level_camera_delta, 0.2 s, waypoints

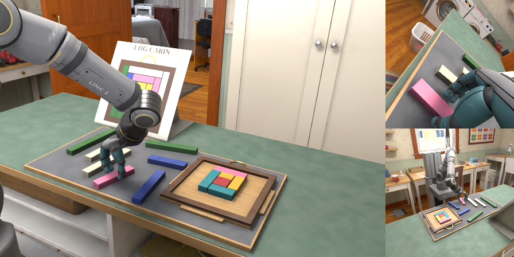R -176 431 720, 0 100 0, -75 0 66, 35, tips 13 15 105, 18 63 105, 3 63 105. Base. Camera 466, 1 39 92, 100 -4 0

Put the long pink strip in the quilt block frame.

R500507499500500500491t500505500i500496500m500495500 B500500500
